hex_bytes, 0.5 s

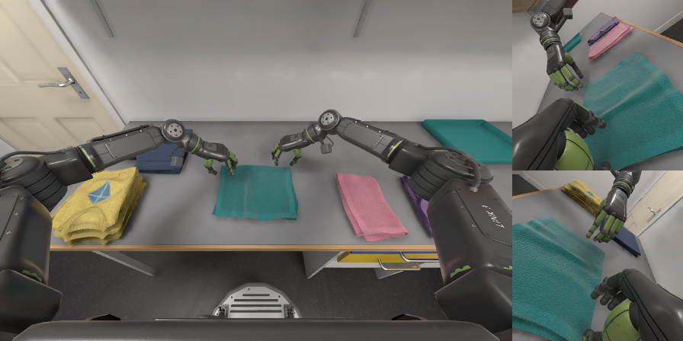R 112 487 469, -10 99 2, -98 -10 14, 45, tips 13 17 124, 24 76 128, 2 77 127, -13 74 123, -28 75 111. L -121 484 416, 10 99 3, -98 11 -15, 47, tips 11 -14 122, 26 -76 130, 3 -76 126, -13 -77 122, -29 -80 111. Base. Head 0 49. Camera 1355, 0 75 66, 100 0 0

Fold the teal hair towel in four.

7D891C81883780580071B80C8078097F27F77F48038118008008277FE80B82B7FAB4A7B17F87C38037FB5DB81A7FC8177D77B97EB8007B57FF7FE7DA8048077DB7FD800800800800800
